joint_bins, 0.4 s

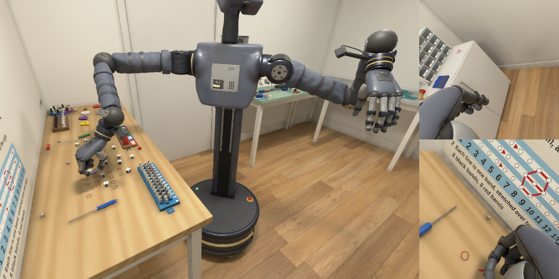R joints 92 64 -120 105 35 -56 95, 557 -382 61, 6 -4 -100, 89 -44 7, 0, tips 18 41 107, 20 51 108, 7 44 67, -10 42 60, -22 41 54. L joints -8 70 48 121 79 -98 16, 390 459 320, 0 0 -100, -100 0 0, 96, tips 15 12 123, 21 -106 124, 4 -106 125, -13 -107 122, -28 -104 102. Torso joints 659. Base. Camera 1032 164 530, -86 -21 -47, -25 97 3

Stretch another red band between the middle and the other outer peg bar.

120 121 132 168 108 102 147 0 128 128 128 128 128 128 128 128 128 128 128 128 128 128 128 128 128 128 128 128 128 128 255 128 128 128 128 128 128 128 128 128 128 128 128 128 128 128 128 128 128 128
